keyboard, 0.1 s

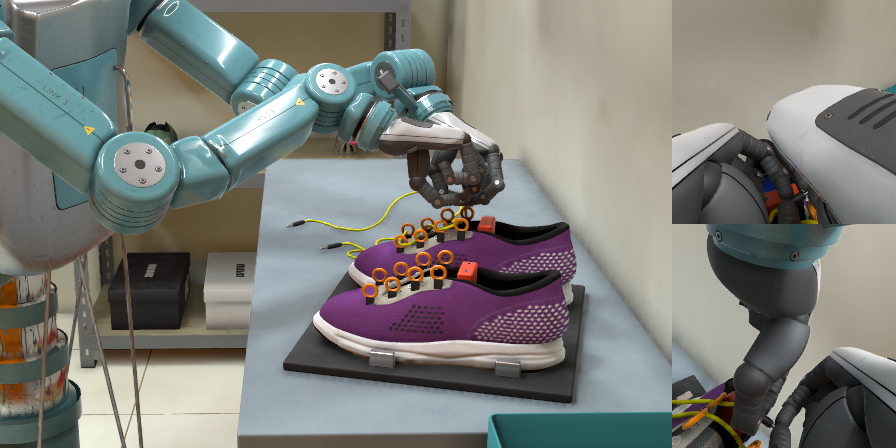R 166 412 1351, 42 88 -21, 90 -44 -6, 0, tips 17 37 107, 19 50 108, 6 44 63. L 170 424 1373, -11 82 -56, -97 3 23, 0, tips 18 -37 106, 21 -53 108, 6 -44 65. Base. Camera 555, 0 31 95, 100 -1 0

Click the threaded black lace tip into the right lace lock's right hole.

R> thumb 0 -2 0 index -1 2 1 L> thumb 0 -1 -1 index 0 1 -2
